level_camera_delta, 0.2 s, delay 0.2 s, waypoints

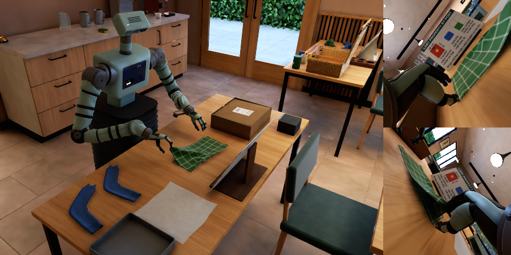R -107 911 1335, 45 84 -30, 87 -49 -8, 31, tips 13 17 104, 18 61 105, 4 62 106. L 75 913 1562, 38 89 -26, -63 45 64, 32, tips 13 -17 104, 18 -61 106, 4 -61 105. Base. Camera 968, 1 50 87, 100 -2 0

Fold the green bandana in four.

R500501500500500500499t500499500i500500500m500500500 L509503493508500512501t500500500i500500500m500500500 B500499500
